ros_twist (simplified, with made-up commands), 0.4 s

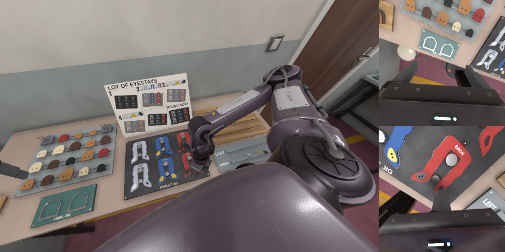R 271 -187 27, 0 0 -100, 47 -88 0, 0. L 447 362 273, 0 0 -100, 0 -100 0, 110. Base. Head -31 53. Camera 120 -38 632, 51 -32 -80, -52 -85 0

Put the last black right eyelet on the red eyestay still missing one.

right_twist: {linear: {x: -0.054, y: -0.163, z: 0.066}, angular: {x: 0.00, y: 0.00, z: 0.00}}
right_gripper: {position: 0.024}
left_twist: {linear: {x: -0.003, y: 0.000, z: 0.001}, angular: {x: 0.00, y: 0.00, z: 0.00}}
left_gripper: {position: 0.110}
cmd_vel: {linear: {x: 0.000, y: 0.000}, angular: {z: 0.000}}
head: {pan: 0.00, tilt: 0.00}
